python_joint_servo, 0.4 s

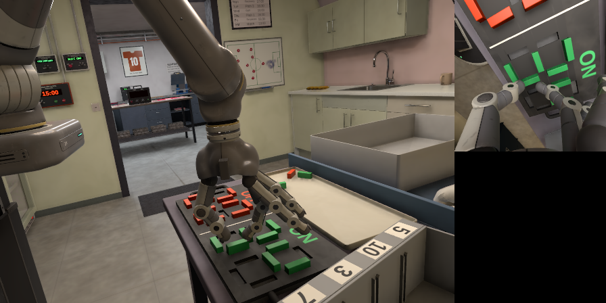R joints 37 39 7 111 -21 35 -14, 493 -273 58, 0 -3 -100, 96 -29 1, 21, tips 0 -23 176, 30 124 157, 0 21 178, -30 122 160. Torso joints 841. Camera 398 -765 337, 19 95 -24, 97 -22 -11
arm.servo_j([0.644, 0.683, 0.118, 1.930, -0.360, 0.610, -0.239])
arm.gripper.move(0.021)
arm.move_thumb(0.000, -0.023, 0.176)
arm.move_index(0.030, 0.124, 0.157)
arm.move_middle(0.000, 0.021, 0.178)
arm.move_ring(-0.030, 0.122, 0.160)
torso.move(0.841)

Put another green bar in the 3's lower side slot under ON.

arm.servo_j([0.772, 0.710, 0.247, 1.938, -0.458, 0.586, -0.624])
arm.move_ring(-0.030, 0.126, 0.156)
